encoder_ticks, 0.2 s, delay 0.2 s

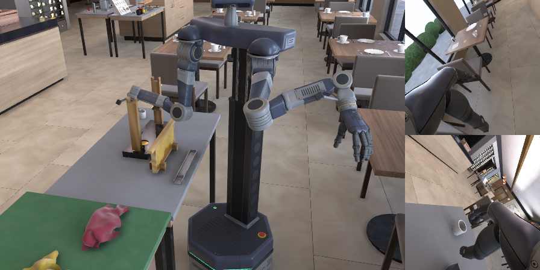R joints -2 19 78 91 -68 -56 41, 134 -636 142, -39 -24 -89, -27 -89 36, 64, tips 15 7 125, 24 86 125, 6 86 125, -10 40 66, -21 39 59. L joints 37 76 72 100 -35 -98 -60, 215 659 361, 14 3 -99, -49 -86 -10, 96, tips 15 12 123, 21 -106 124, 4 -106 125, -13 -107 122, -28 -104 102. Torso joints 669. Base. Camera 1295 1019 963, -64 -61 -46, -68 73 -1
2030,2263,2936,3086,1278,1414,2513,64,15,7,125,24,86,125,6,86,125,-10,40,66,-21,39,59,2471,2908,2868,3190,1647,935,1360,96,15,12,123,21,-106,124,4,-106,125,-13,-107,122,-28,-104,102,669,0,0,2048

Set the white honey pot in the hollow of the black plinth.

2239,2349,2899,2957,1192,1511,2687,65,15,6,125,24,86,125,6,86,125,-10,41,65,-21,39,59,2471,2908,2868,3191,1647,935,1360,96,15,12,123,21,-106,124,4,-106,125,-13,-107,122,-28,-104,102,669,0,0,2048
